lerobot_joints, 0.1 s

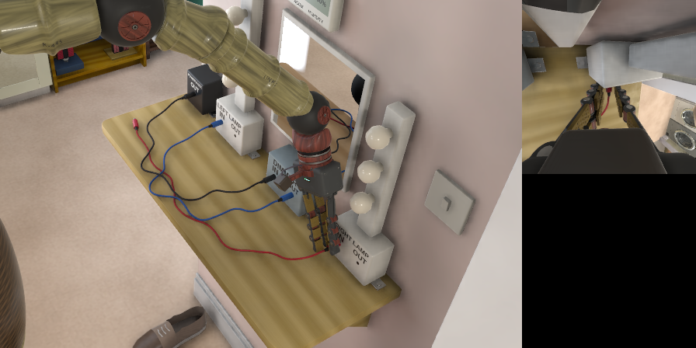R joints 32 51 26 57 -34 44 10, 620 -496 979, -12 -39 -91, -27 -87 41, 23. Torso joints 412. Base. Camera -221 -862 1990, 61 40 -68, 60 -80 8
{"j1.pos": 32.0, "j2.pos": 50.8, "j3.pos": 26.2, "j4.pos": 57.1, "j5.pos": -34.4, "j6.pos": 44.5, "j7.pos": 10.2, "grip.pos": 18, "t1.pos": 411.6, "forward.pos": 0.0, "left.pos": 0.0, "turn_left.pos": 0.0}

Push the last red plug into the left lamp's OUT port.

{"j1.pos": 31.3, "j2.pos": 47.9, "j3.pos": 27.2, "j4.pos": 59.6, "j5.pos": -34.8, "j6.pos": 44.1, "j7.pos": 10.8, "grip.pos": 22, "t1.pos": 411.6, "forward.pos": 0.2, "left.pos": -0.1, "turn_left.pos": 0.0}
